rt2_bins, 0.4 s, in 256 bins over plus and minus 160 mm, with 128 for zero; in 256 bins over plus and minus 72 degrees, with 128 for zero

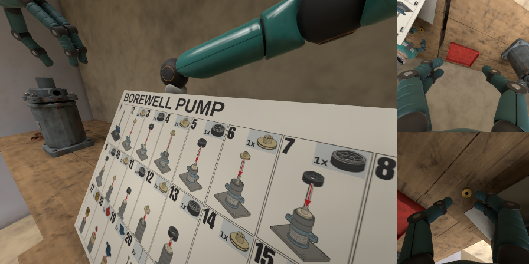R 562 -16 66, 0 1 -100, -99 -15 0, 40, tips 0 -28 145, 12 29 146, -12 29 146. L 579 234 333, 35 -15 -92, 38 93 -1, 73, tips 0 46 145, 12 -44 146, -12 -45 147. Base. Head -10 20. Camera 191 -16 281, 92 -16 -35, -17 -99 0

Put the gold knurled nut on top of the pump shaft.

0 124 130 104 128 128 128 170 128 123 129 128 131 129 128 131 129 128 128 128 128 128 128 107 128 128 128 128 128 128 128 128 128 128 128 128 128 128
